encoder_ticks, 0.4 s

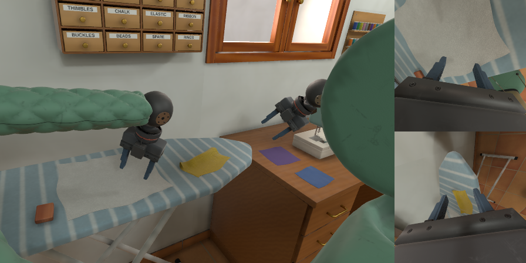R joints 112 89 -97 133 85 -64 -58, 611 -414 995, 58 25 -77, -76 -17 -63, 60. L joints 110 36 -102 123 88 -91 43, 651 77 935, 26 19 -95, -63 -71 -31, 64. Torso joints 498. Camera 30 278 1353, 76 -50 -41, -52 -85 7
3324,3066,946,3566,3020,1316,1389,60,3300,2457,893,3445,3045,1008,2535,64,498

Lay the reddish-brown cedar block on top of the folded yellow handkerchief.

3334,3113,957,3555,3057,1298,1325,60,3292,2578,895,3438,3116,1008,2588,67,498
